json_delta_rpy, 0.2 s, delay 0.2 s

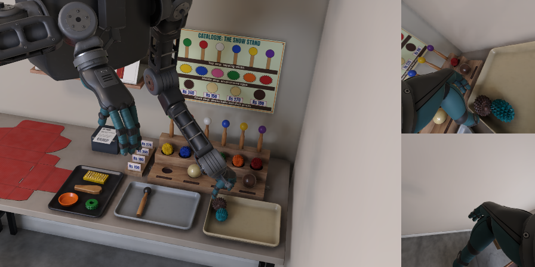R 422 -201 668, 0 0 -100, 100 0 0, 96, tips 15 -12 123, 21 106 124, 4 106 125, -13 107 122. L 215 372 95, -21 -2 -98, 9 -100 0, 63, tips 16 -8 124, 24 -86 125, 6 -85 125, -10 -40 66. Base. Camera 1091 -641 1170, -60 60 -53, 68 73 7

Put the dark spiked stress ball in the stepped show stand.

{"left": {"position": {"x": 0.5, "y": -0.6, "z": -18.2}, "grip": 0.66}}
